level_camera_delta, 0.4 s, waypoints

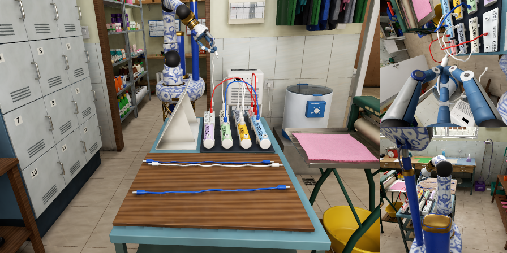R 119 132 1424, 62 75 -23, -43 56 71, 0, tips 0 -8 148, 5 3 146, -8 7 148. Base. Camera 1345, -1 37 93, 100 4 0

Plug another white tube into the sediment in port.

R490560460525487512499t500508496i493496496m509492494
